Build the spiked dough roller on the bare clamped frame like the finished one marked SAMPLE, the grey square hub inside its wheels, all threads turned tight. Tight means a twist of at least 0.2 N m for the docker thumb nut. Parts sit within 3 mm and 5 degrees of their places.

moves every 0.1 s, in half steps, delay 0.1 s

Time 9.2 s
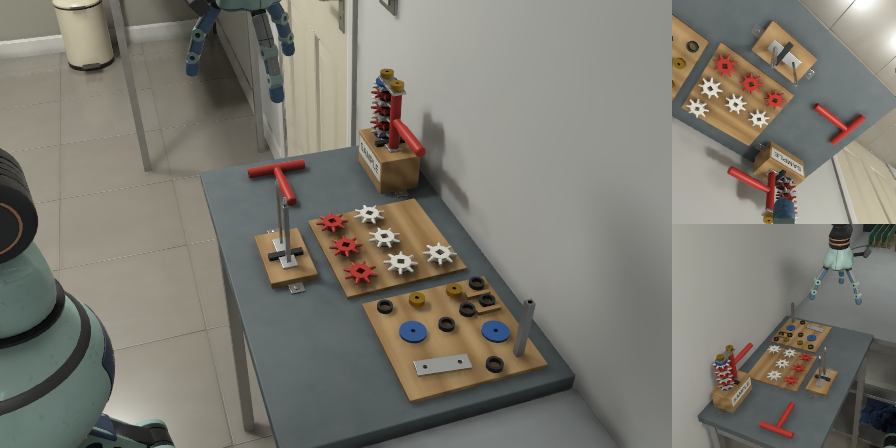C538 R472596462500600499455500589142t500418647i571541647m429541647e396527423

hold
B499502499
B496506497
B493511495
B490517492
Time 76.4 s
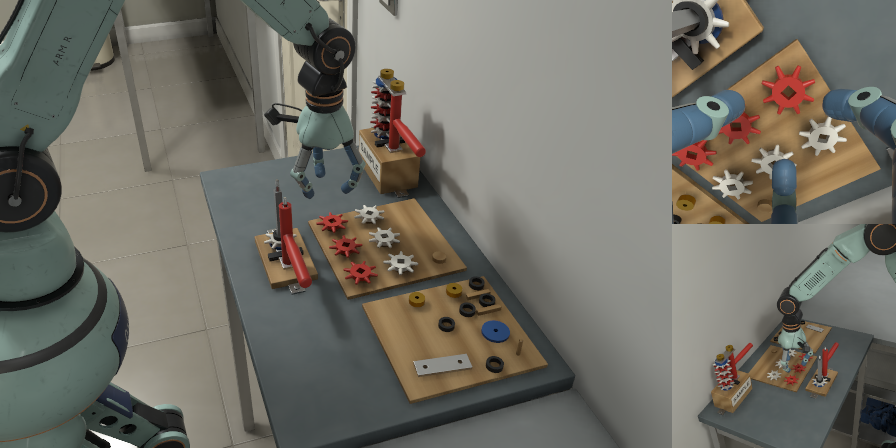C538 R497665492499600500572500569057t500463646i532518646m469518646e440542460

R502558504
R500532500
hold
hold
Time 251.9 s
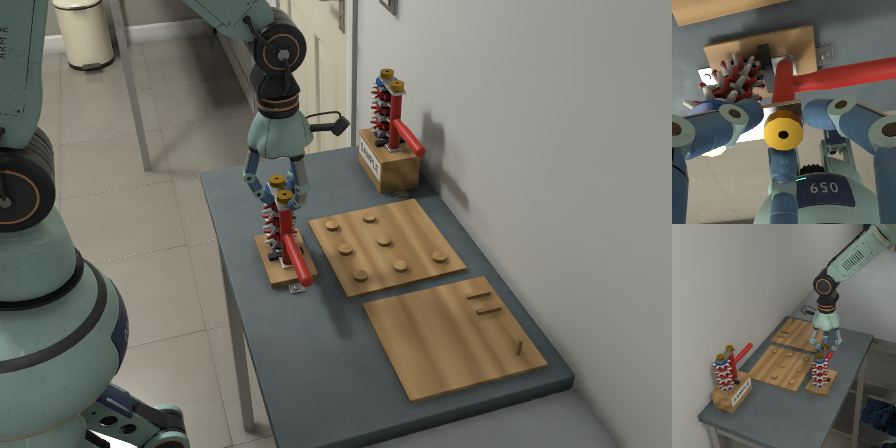C538 R480651466500600500470500405031t500476647i520511646m480512647e419531445

R500500500500394500500
R500500500500394500500
R500500500500396500500
R500500500498394499500
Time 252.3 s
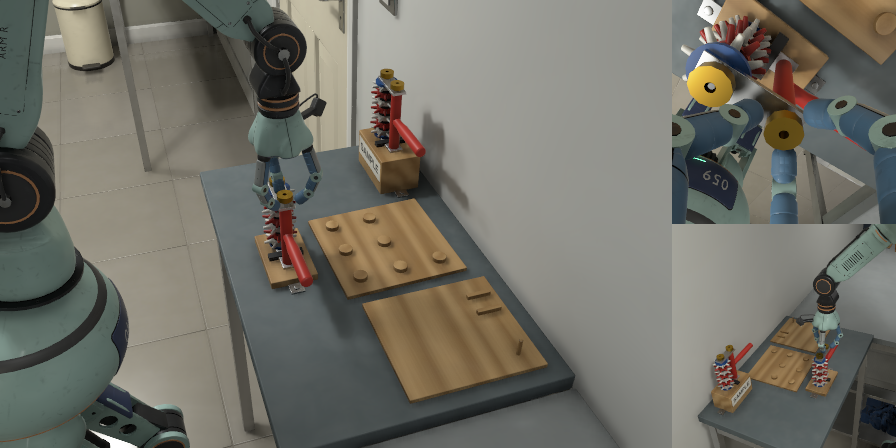C538 R480651466500600500548500412031t500476647i520511646m480512647e419531445

R500500500498394499500
R500500500500394500500
R500500500500394500500
R500500500500394500500
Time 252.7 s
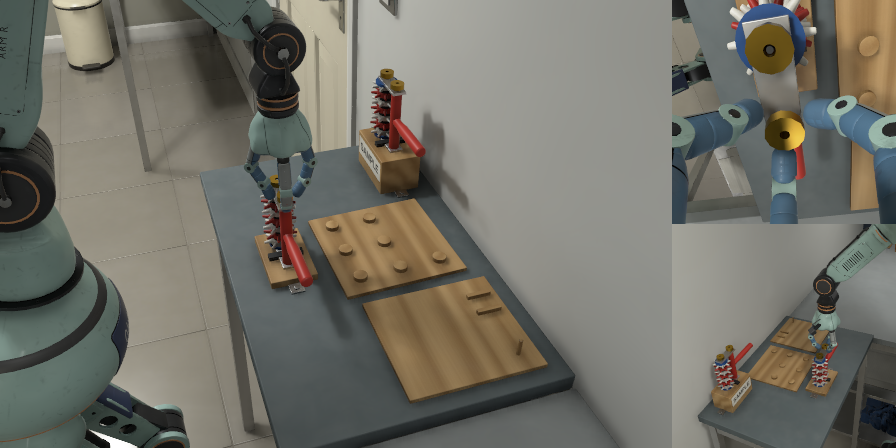C538 R480651466500600500596500473031t500476647i520511646m480512647e419530445

R500500500500394500500
R500500500498394499500
R500500500498394499500
R500500500500394500500
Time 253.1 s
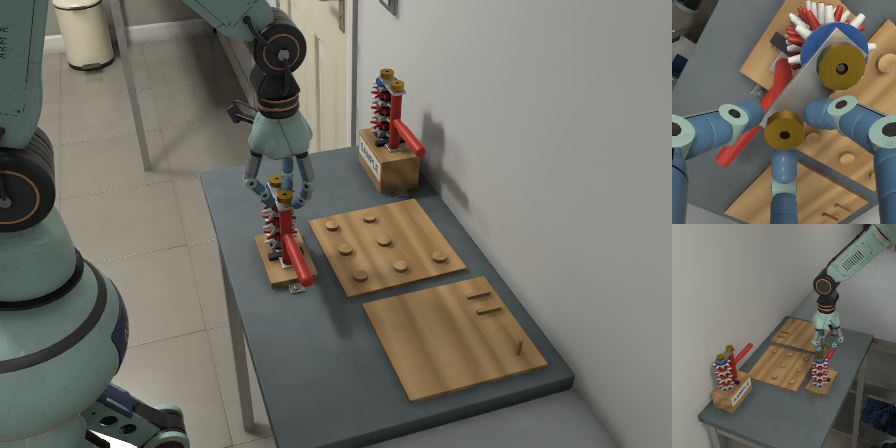C538 R480651466500600500587500549031t500476647i520511646m480512647e418530445

R502500501500396500500
R502500501498394499500
R500500500498394499500
R498500499500394500500
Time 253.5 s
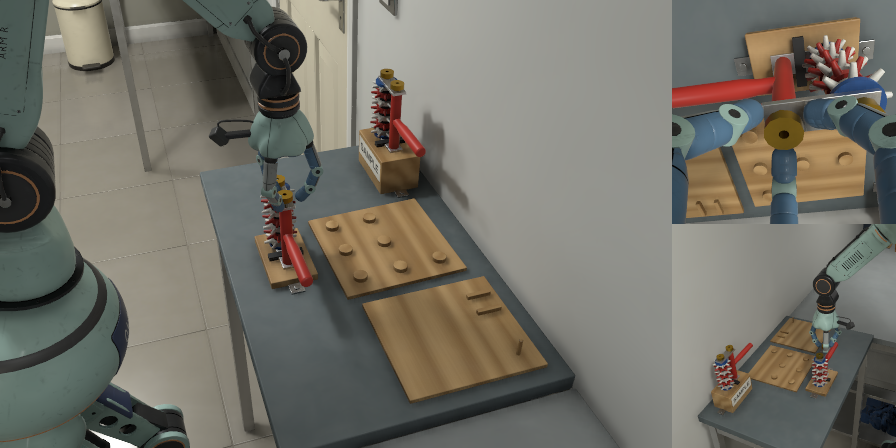C538 R480651466500600500525500597031t500476647i520511646m480512647e419531445

R500500500500394500500
R500500500498394499500
R500500500499394497500
R500500500501394498500
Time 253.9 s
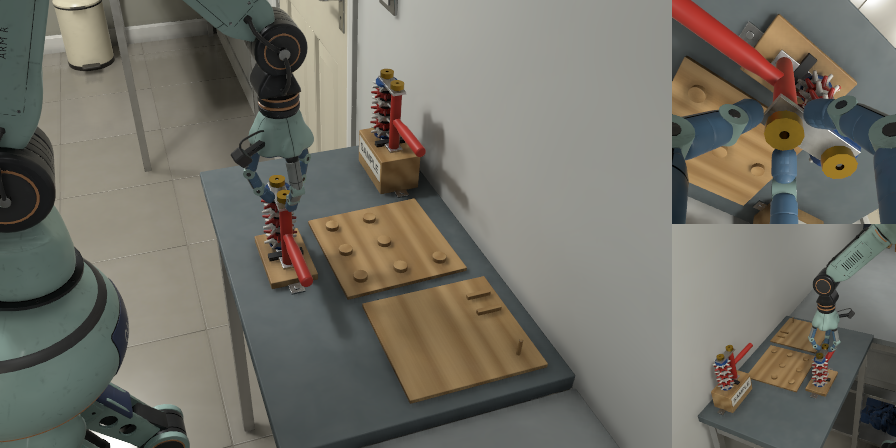C538 R480651466500600500448500585031t500476647i520511646m480512647e419531445

R500500500498394499500t500506500i496498500m505497500
R500500500498394499500
R500500500500402500500t500506500i496498500m505497500
R500500500500438500500t500506500i496498500m501499500
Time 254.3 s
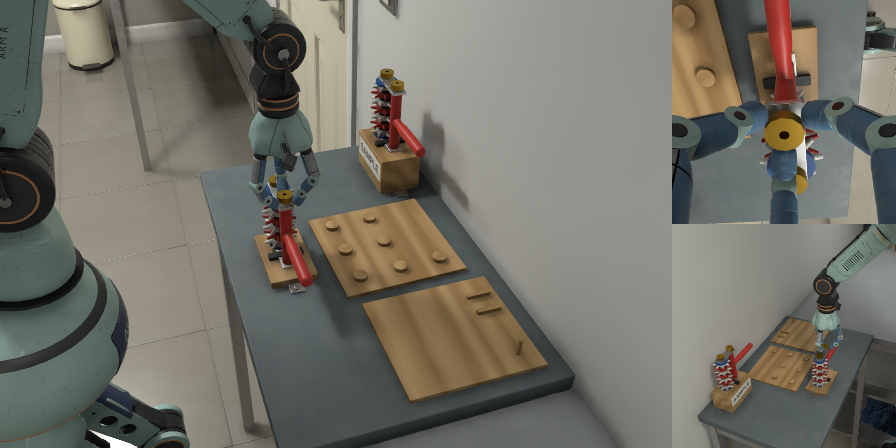C538 R480651466500600500403500523024t500480647i518510647m483510647e419531445

Rt500503499i498498499m504498498
R500500500500496500500t500506497i494495497m509496496
Rt500507496i491493495m511494495
Rm510495495
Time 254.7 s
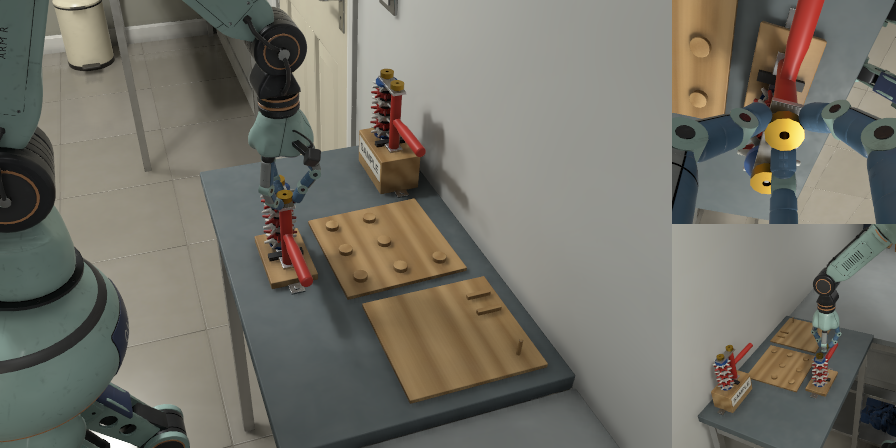C538 R480651466500600500400500495021t500482647i516510647m483509647e419531445

R500500500500508500500
R500500500500546500500i493494496
R500500500500586500500
R500500500500606500500t500508496i491495495m509493495
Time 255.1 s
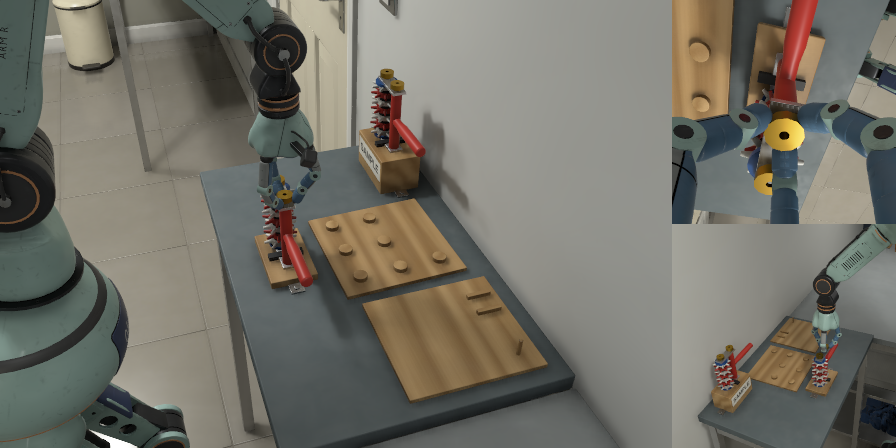C538 R480651466500600500400500509020t500482647i516509646m485510647e419531445

R500498500502610501500t500509496i490494495m509492495
R500498500502610501500t500510495i488494494m510491494
R500500500502608501500m511491494
R500500500500608500500i488493494
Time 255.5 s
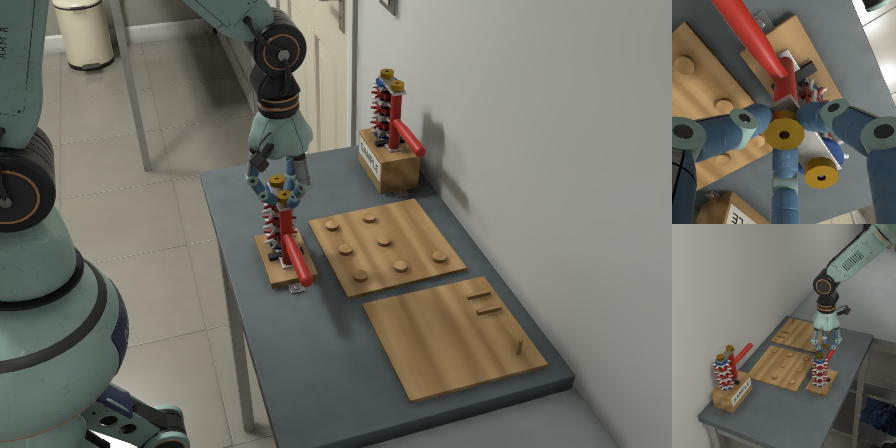C538 R480651466500600500438500578020t500483647i516509646m485510646e419531445

R498498499499610502500
R500498500502610501500
R500498500502610501500
R498498499502608501500
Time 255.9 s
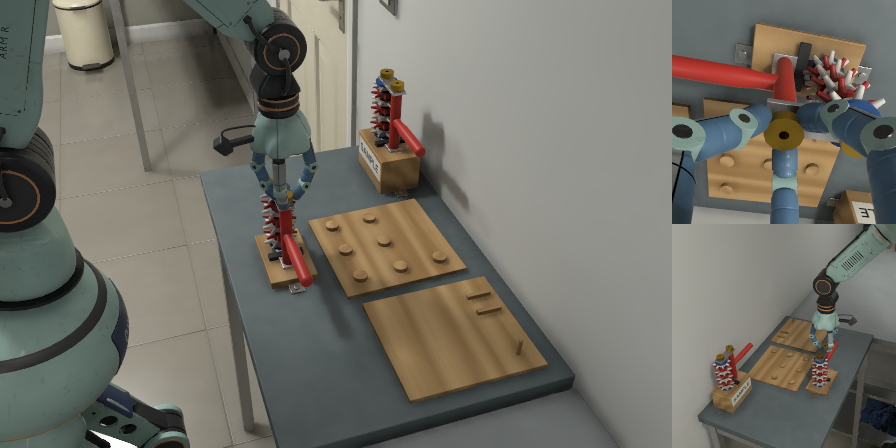C538 R480651466500600500515500599020t500482646i516509646m485509647e419531445

R500498500502610501500
R500498500502610501500
R500498500500608500500
R500498500500608500500
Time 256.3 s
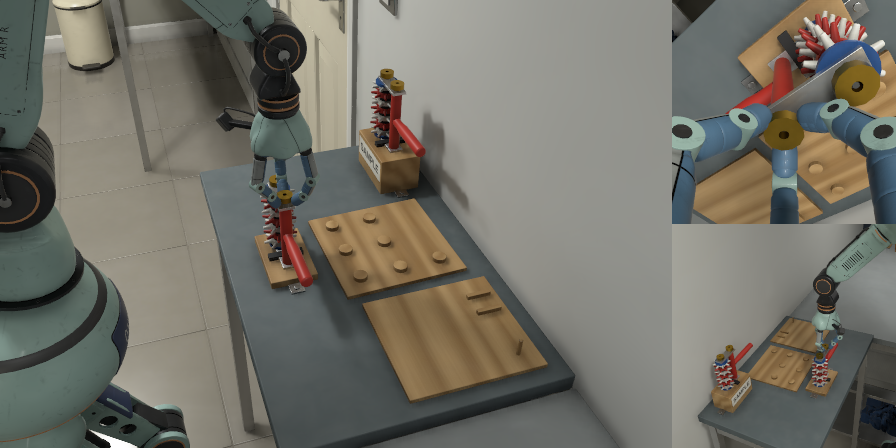C538 R480651466500600500582500557020t500482646i516509646m485509647e419531445

R500498500502608501500
R500498500502610501500
R500498500502610501500i488494494m510490494
R500498500500608500500
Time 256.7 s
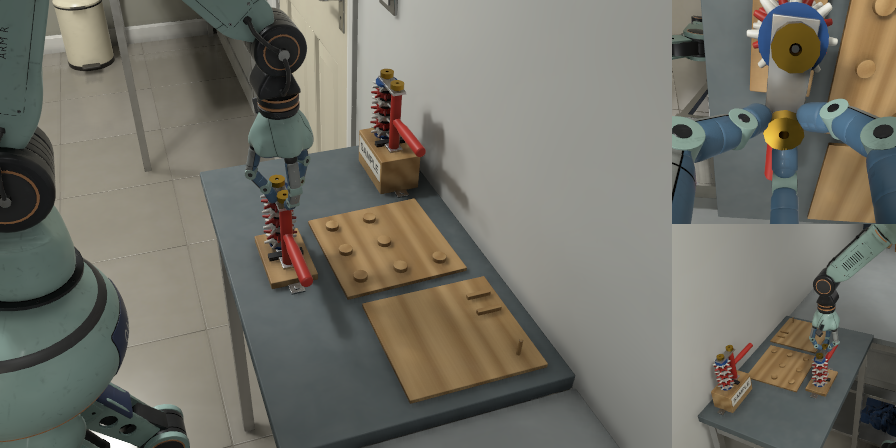C538 R480651466500600500598500479020t500482646i516509646m485509647e419531445

R500498500500610500500
R500498500502610501500
R500498500502608501500
R500498500500608500500
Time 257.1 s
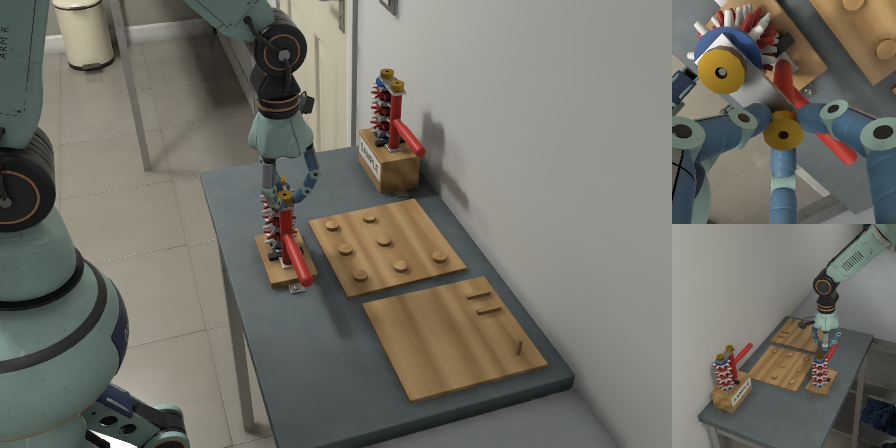C538 R480651466500600500551500414020t500482647i516509646m484508647e419531445

R500498500500608500500
R500498500500608500500
R500498500500610500500t500508497i492494496m508493496
R500498500500610500500t500503499i497498499m503498499
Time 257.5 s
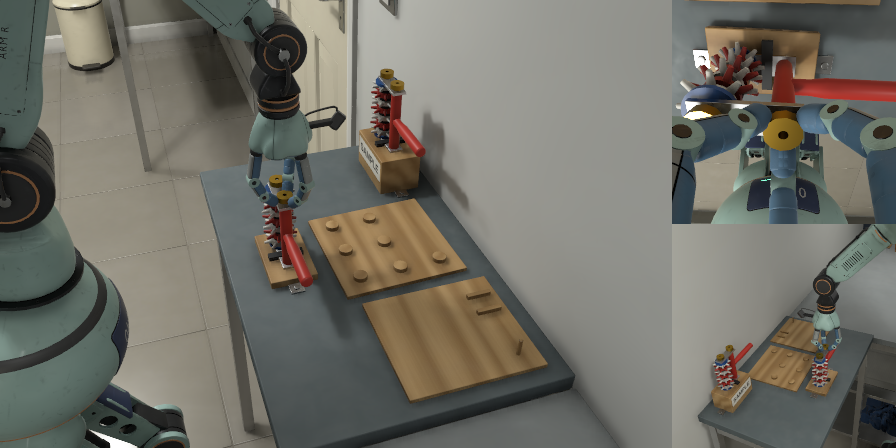C538 R480651466500600500473500404020t500482647i515509646m484508647e419531445

R500498500501594498500t500499500i501501500m499500500
R500498500501520498500t500497500i503502500m497501500
R500498500500436500500t500495499i504503499m496502499
R500500500499398502500i503502500
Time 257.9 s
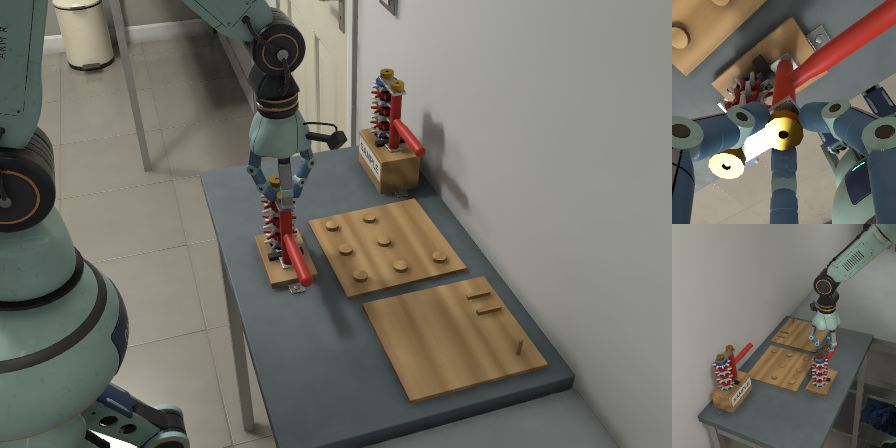C538 R480651466501600500427501432024t500480647i517510646m482510647e418530445

R500502500498390499500t500498500i502501500
R500500500498392499500
R500500500500392500500
R500500500500390500500
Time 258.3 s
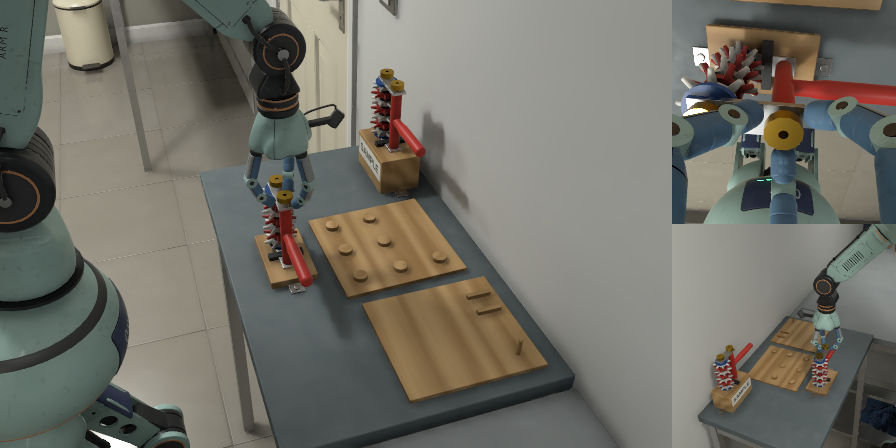C538 R480651466500600500496500400031t500476647i520512646m480511646e418530445

R500500500500392500500
R500500500498392499500
R500500500498392499500
R500500500500392500500
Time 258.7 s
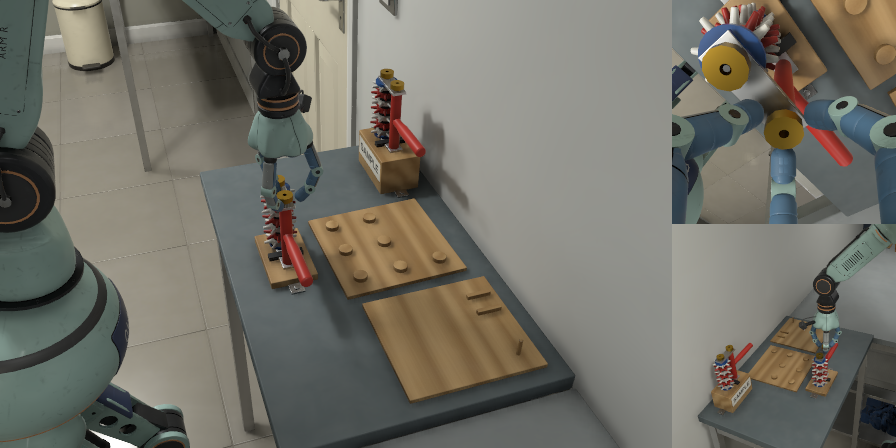C538 R480651466500600500571500429031t500477647i520512646m479511646e419531445

R500500500500390500500
R500500500500390500500
R500500500498392499500
R500500500498392499500
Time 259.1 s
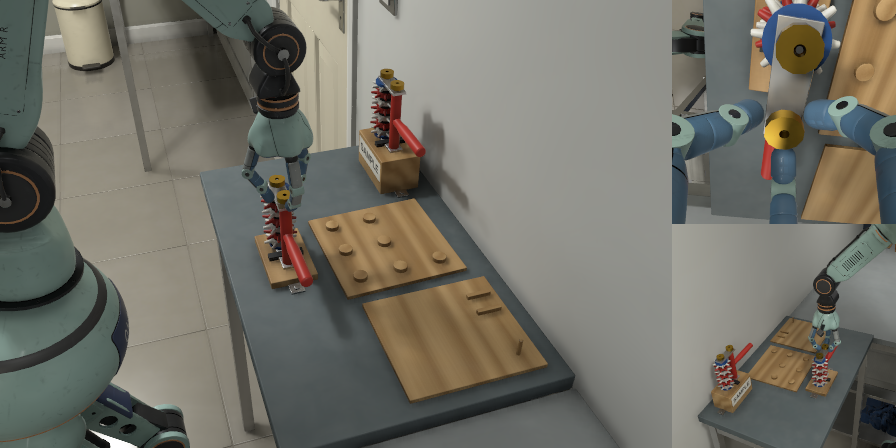C538 R480651466500600500600500503031t500477647i520512646m479511646e419530445

R500500500500392500500
R500500500500392500500
R500500500498392499500
R500500500498392499500
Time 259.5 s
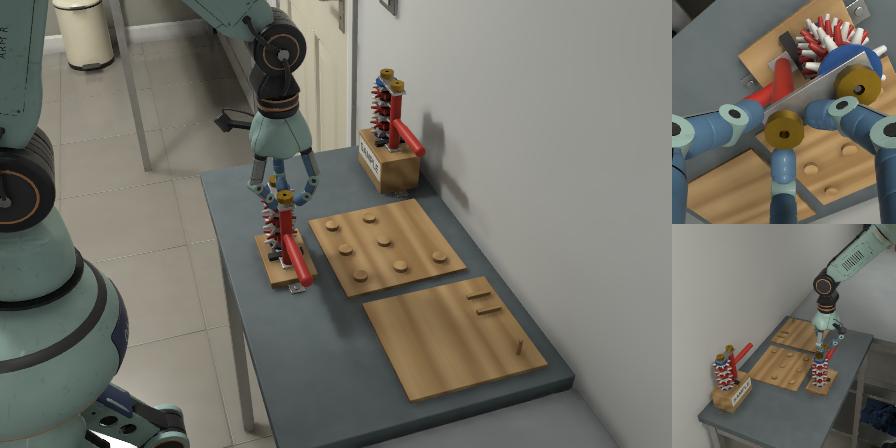C538 R480651466500600500566500575031t500477647i520512646m479511646e419531445

R500500500498392499500
R500500500500392500500
R500500500500392500500
R500500500498392499500
